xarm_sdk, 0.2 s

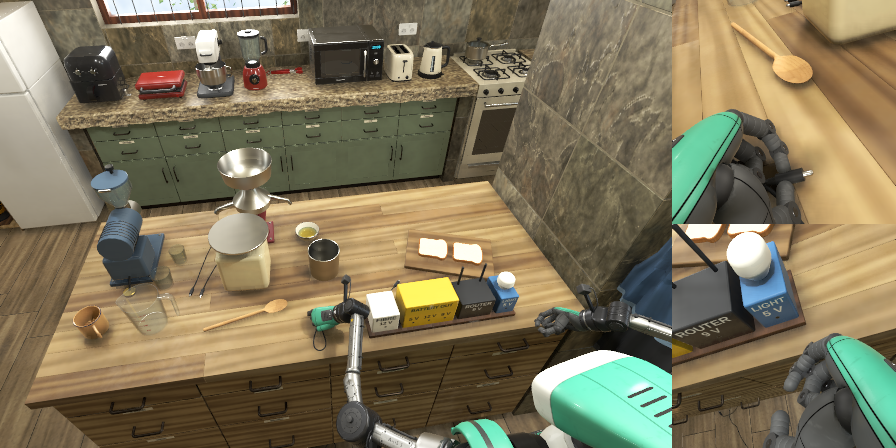R 421 -153 125, -5 78 -62, 82 -32 -47, 10, tips 17 29 106, 17 65 108, 7 44 74, -10 40 66, -21 39 59. L 648 481 -3, 45 0 -89, -1 -100 0, 1, tips 17 -34 106, 22 -55 107, 6 -45 62, -10 -43 55, -22 -42 51. Base. Camera -164 528 1170, 74 -9 -67, -14 -99 -1
right.set_servo_cartesian([420.6, -153.4, 124.8, -142.6, -38.7, 43.0])
right.set_gripper_position(92)
right.move_thumb(17.4, 28.9, 106.2)
right.move_index(17.5, 65.0, 108.0)
right.move_middle(6.6, 43.7, 73.8)
right.move_ring(-9.7, 40.1, 66.0)
right.move_little(-21.5, 39.1, 59.4)
left.set_servo_cartesian([648.0, 481.1, -2.6, -180.0, -26.9, -0.6])
left.set_gripper_position(8)
left.move_thumb(17.1, -34.4, 106.4)
left.move_index(22.0, -55.2, 107.2)
left.move_middle(6.3, -45.5, 61.7)
left.move_ring(-9.8, -43.4, 55.3)
left.move_little(-21.6, -42.4, 50.7)
base.move(0.0, 0.0, 0.0)

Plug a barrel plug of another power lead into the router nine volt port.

right.set_servo_cartesian([420.7, -153.2, 124.7, -142.6, -38.7, 43.0])
right.move_thumb(17.1, 28.7, 106.6)
right.move_index(17.4, 65.0, 108.1)
right.move_middle(6.6, 43.7, 73.9)
right.move_ring(-9.8, 40.3, 65.9)
right.move_little(-21.3, 39.1, 59.5)
left.set_servo_cartesian([648.2, 481.1, -2.0, -180.1, -26.8, -0.5])
left.set_gripper_position(0)
left.move_thumb(19.1, -47.4, 99.4)
left.move_index(21.1, -44.2, 101.2)
left.move_middle(6.3, -45.5, 62.7)
left.move_ring(-9.9, -43.4, 55.1)
left.move_little(-21.2, -42.4, 51.0)
base.move(-0.1, 0.0, 0.0)
